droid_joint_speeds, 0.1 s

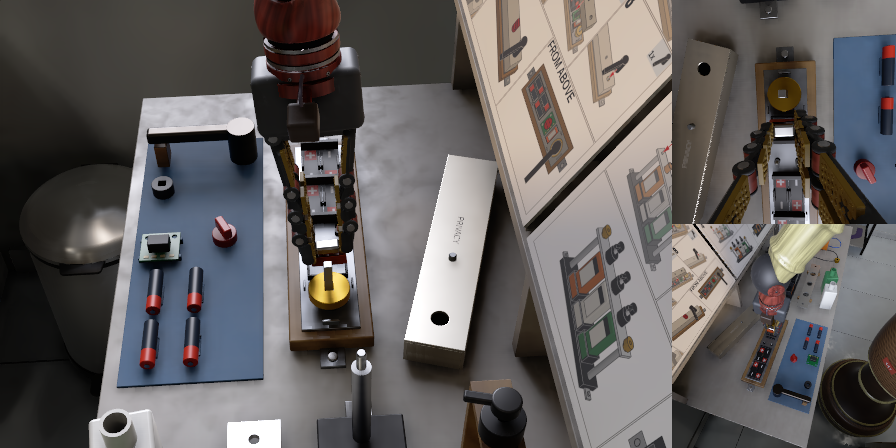R joints 18 31 24 92 -21 34 -56, 573 -235 69, -5 -19 -98, -82 56 -6, 23. Torso joints 256. Camera 219 -725 707, 42 56 -72, 79 -62 -2

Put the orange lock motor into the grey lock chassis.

[-0.01, 0.01, 0.02, 0.00, -0.02, -0.04, 0.04, 0.90, 0.000]
